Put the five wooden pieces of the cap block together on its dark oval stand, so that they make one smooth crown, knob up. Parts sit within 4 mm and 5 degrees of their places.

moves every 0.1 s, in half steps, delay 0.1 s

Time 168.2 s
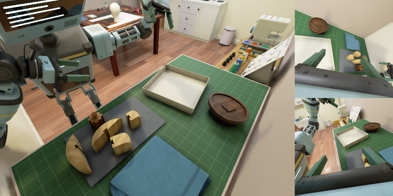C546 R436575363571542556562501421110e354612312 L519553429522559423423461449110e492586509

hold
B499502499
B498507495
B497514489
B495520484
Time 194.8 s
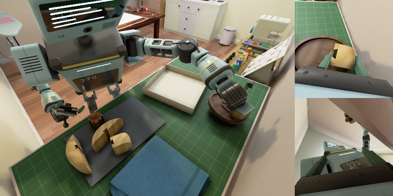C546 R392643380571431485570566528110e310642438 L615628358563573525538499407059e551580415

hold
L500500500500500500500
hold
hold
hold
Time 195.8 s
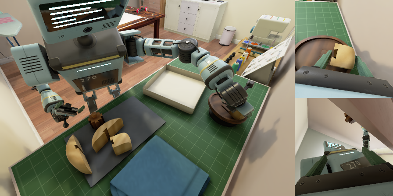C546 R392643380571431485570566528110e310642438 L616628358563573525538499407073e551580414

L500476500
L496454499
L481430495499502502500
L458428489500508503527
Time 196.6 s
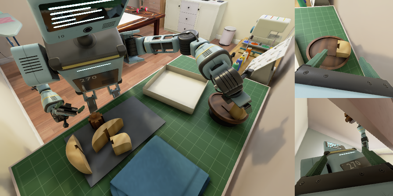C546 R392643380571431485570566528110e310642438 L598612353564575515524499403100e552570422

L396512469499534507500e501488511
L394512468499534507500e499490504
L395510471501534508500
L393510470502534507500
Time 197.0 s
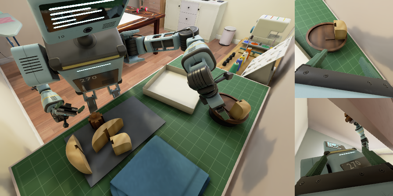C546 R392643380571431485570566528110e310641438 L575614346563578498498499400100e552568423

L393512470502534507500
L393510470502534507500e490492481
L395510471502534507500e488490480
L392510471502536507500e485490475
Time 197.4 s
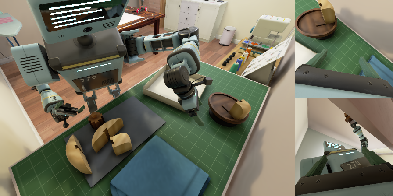C546 R392643380571431485570566528110e310641438 L551616339557581483472500404100e549567419

L392510471502536507500
L392508471502534507500
L393510472503534505500
L392510471503534505500
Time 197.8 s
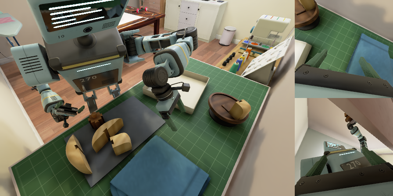C546 R392643380571431485570566528110e310642438 L531617333548583472450500413100e546566413

L393508472503534505500e469494456
L395508474503534505500e466494457
L392508474503534505500e461498453
L392510474506534505500e458498453
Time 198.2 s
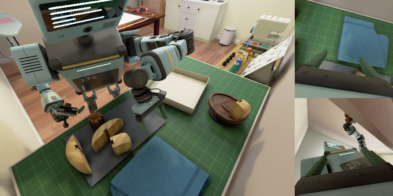C546 R392643380571431485570566528110e310641438 L507619327537585463429500429100e540565403

L393510472505534504500
L397512475503532503500
L408514479503524503500
L429516483503514503500
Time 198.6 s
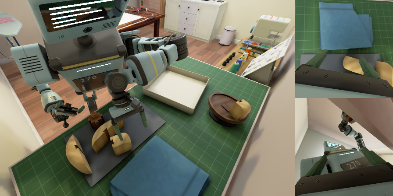C546 R392643380571431485570566528110e310642438 L483622321524588459414500449100e529566392

L455518489502508501500
L475518495
L491510498
L496504499
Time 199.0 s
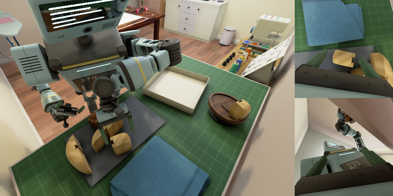C546 R392643380571431485570566528110e310642438 L471626319521589458410500456100e523568386

hold
hold
hold
L502512501
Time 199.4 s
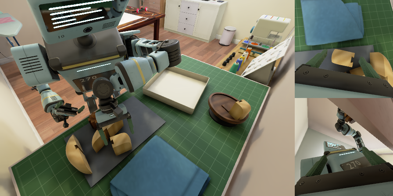C546 R392643380571431485570566528110e310642438 L471626318521589458410500456100e522569386

L502528501499502502500e504506501
L502544501e501516496
L500552503500502500500
L499548502
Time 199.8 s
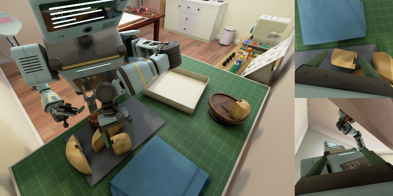C546 R392643380571431485570566528110e310641438 L471633319520588458410499457100e523570385

L500538500
L500526500
L500516500
L500508500
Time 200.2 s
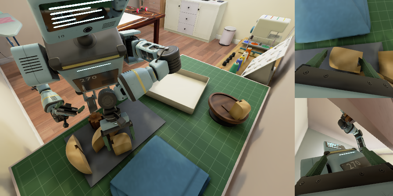C546 R392643380571431485570566528110e310641438 L471641319520588458410499457100e523576384

hold
hold
L500500500500500500460
L500500500500500500460
L500500500500500500460
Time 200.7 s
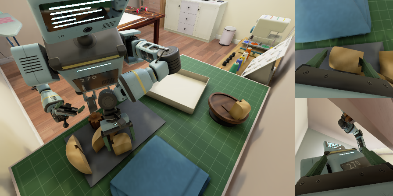C546 R392643380571431485570566528110e310642438 L471641319520588458410499457089e523576384

L500500500500500500460
L500500500500500500490
L500500500500500500490
L500500500500500500490
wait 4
L500482500
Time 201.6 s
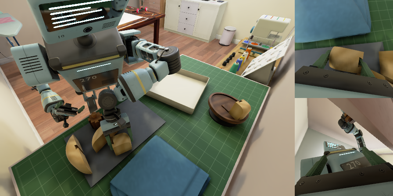C546 R392643380571431485570566528110e310641438 L471641319520588458410499457079e523576384

L506464502
L527448511500496500500
L552442525500488500500
L576452536500480500500e548468549
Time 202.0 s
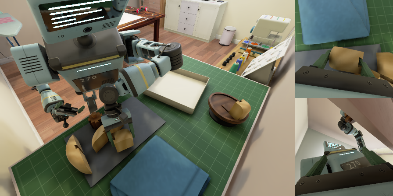C546 R392643380571431485570566528110e310642438 L475633321521588458411499455079e525573386

L591468543500472500500e551476555
L596482547500468500500e551486557
L597490548500466500500
L599490547500464500500
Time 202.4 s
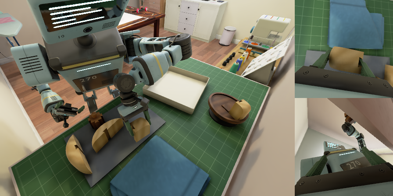C546 R392643380571431485570566528110e310642438 L498627332530588464424499435079e539568402

L599490547501464498500
L599492547501464498500e539498560
L597490548500466500500e533498561
L596490547500466500500e533502563
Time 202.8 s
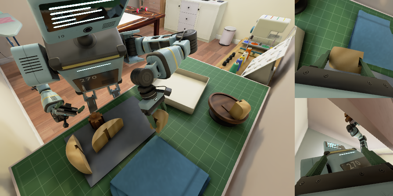C546 R392643380571431485570566528110e310641438 L520624342538588473445499417079e548568415

L597492548501466498500e530510561
L597490548501464498500e526508560
L596490547500464500500e521508556
L596490547500466500500e519506556
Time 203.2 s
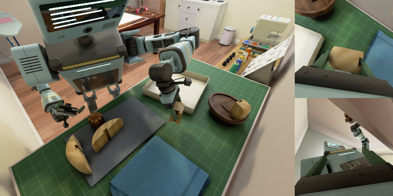C546 R392643380571431485570566528110e310642438 L538623352543589483466499406079e553569426

L597490548500466500500
L596490550501466498500
L595490549501466498500
L595490549500464500500
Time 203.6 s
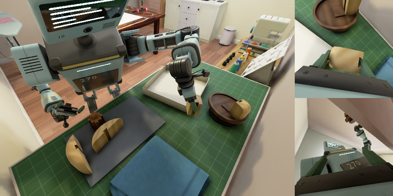C546 R392643380571431485570566528110e310642438 L562621364546589497495500400079e557573440

L595490549500466500500e505504535
L595492549501466498500
L594490546500466497500
L594494546500468497500
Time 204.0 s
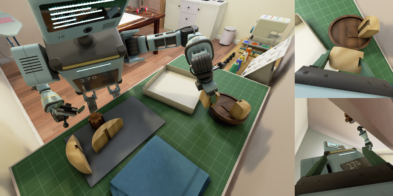C546 R392643380571431485570566528110e310642438 L581619374545589508518500402079e558574446

L591498546500472500500
L581508543500480500500
L564518532500488497500
L539524519500494497500
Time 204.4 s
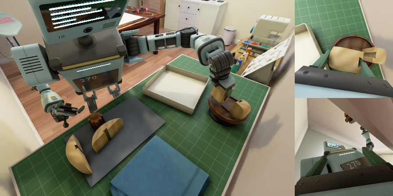C546 R392643380571431485570566528110e310642438 L600620384543589516536500407079e559577450

L518524507e500502503
L506514502
hold
L500502500
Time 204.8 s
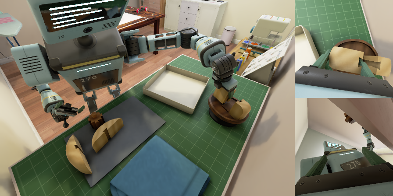C546 R392643380571431485570566528110e310642438 L604624386543588517538499407079e559578451

hold
hold
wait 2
L500504500
L500506500
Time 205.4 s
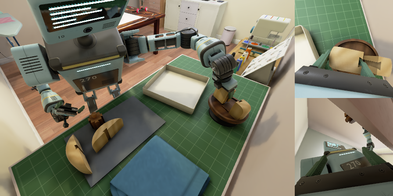C546 R392643380571431485570566528110e310642438 L604625386543588517538499407079e559578451

L500508500
L500508500
L500508500
L500506500
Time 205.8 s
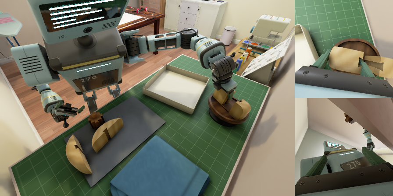C546 R392643380571431485570566528110e310642438 L604627386543588517538499407079e559579451

L500506500
L500506500
L500506500
L500504500
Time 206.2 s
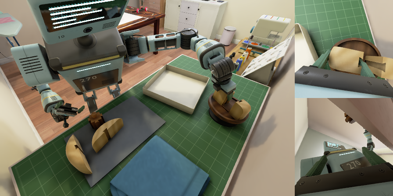C546 R392643380571431485570566528110e310642438 L604628386543588517538499407079e559579451

L499504502
hold
hold
L500504500
hold
hold
L500500500
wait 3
L500500500500500500514
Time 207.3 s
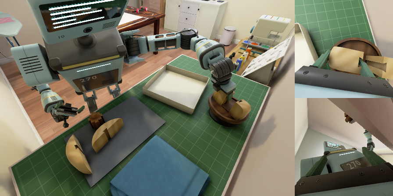C546 R392643380571431485570566528110e310642438 L604629386543588517538499407079e559579451

hold
hold
hold
L500494500
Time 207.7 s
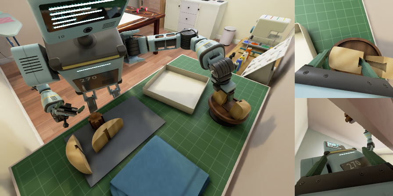C546 R392643380571431485570566528110e310642438 L604629386543589517538499407093e559579451

L500478500
L496456499
L484432495500502500500
L465428487500508500469
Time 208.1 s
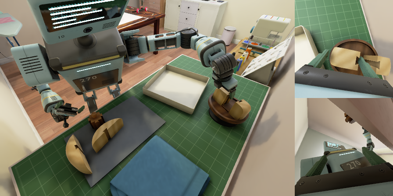C546 R392643380571431485570566528110e310642438 L603622386543589517537499407093e559578451

L438450475499520502500
L422474470500528503500
L422492472502534501500e498488506
L427502472500536500500
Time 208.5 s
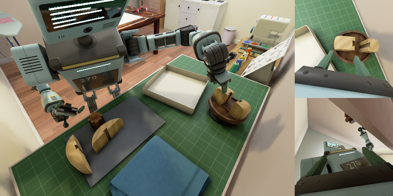C546 R392643380571431485570566528110e310642438 L589612380545589509521499402062e559575451

L432504473499536502500
L432506476500536503500
L431508474500536503500
L432506473500536503500
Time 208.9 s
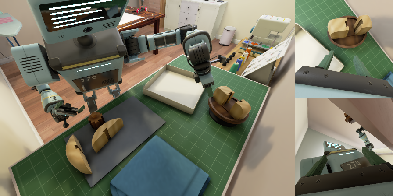C546 R392643380571431485570566528110e310642438 L574613374545589497494499400062e558574452

L432504473502536501500
L431506474500536500500e498490490
L429506476500536503500
L431504474500534503500
